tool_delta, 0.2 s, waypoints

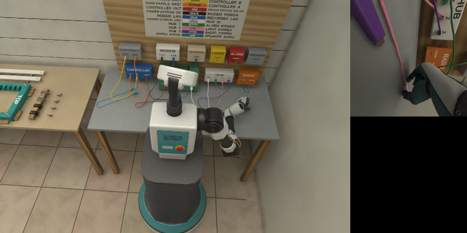R 545 1337 1106, 77 62 14, -15 -3 99, 13, tips 13 27 124, 15 67 125, 7 43 74, -10 40 66, -21 39 60. Base. Camera 2168, 1 80 60, 100 -1 0

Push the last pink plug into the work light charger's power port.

R501500501500501500496t502505500i500495500m500500500r500500499l500500500 B500500500
